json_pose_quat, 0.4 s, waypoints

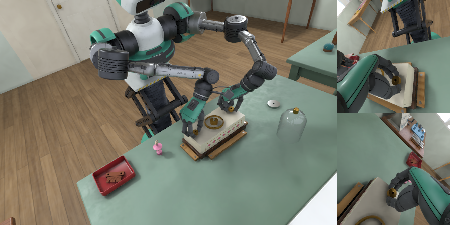R 517 -104 93, 0 -1 -100, 8 -100 1, 20, tips 15 27 124, 23 62 125, 6 63 126, -10 43 56, -22 41 51. L 517 91 94, 0 0 -100, 82 57 0, 21, tips 15 -27 125, 24 -63 126, 6 -63 125, -10 -43 56, -22 -42 51. Base. Camera 966 -426 674, -68 35 -64, 56 81 -16
{"right": {"position": [0.517, -0.104, 0.093], "rotation": [0.004, 0.999, 0.039, 0.000], "gripper": 0.020, "thumb": [0.015, 0.027, 0.124], "index": [0.023, 0.062, 0.125], "middle": [0.006, 0.063, 0.126], "ring": [-0.010, 0.043, 0.056], "little": [-0.022, 0.041, 0.051]}, "left": {"position": [0.517, 0.091, 0.094], "rotation": [0.001, 0.464, 0.886, -0.002], "gripper": 0.021, "thumb": [0.015, -0.027, 0.125], "index": [0.024, -0.063, 0.126], "middle": [0.006, -0.063, 0.125], "ring": [-0.010, -0.043, 0.056], "little": [-0.022, -0.042, 0.051]}, "base": [0.000, 0.000, 0.000]}

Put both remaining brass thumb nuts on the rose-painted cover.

{"right": {"rotation": [0.001, 0.927, 0.374, -0.001], "gripper": 0.025, "thumb": [0.015, 0.025, 0.123], "index": [0.023, 0.064, 0.125], "middle": [0.006, 0.065, 0.126], "ring": [-0.011, 0.042, 0.056], "little": [-0.021, 0.040, 0.052]}, "left": {"rotation": [-0.001, 0.139, 0.990, 0.000], "gripper": 0.026, "thumb": [0.015, -0.026, 0.124], "index": [0.024, -0.066, 0.126], "middle": [0.006, -0.066, 0.125]}, "base": [0.000, 0.001, 0.000]}
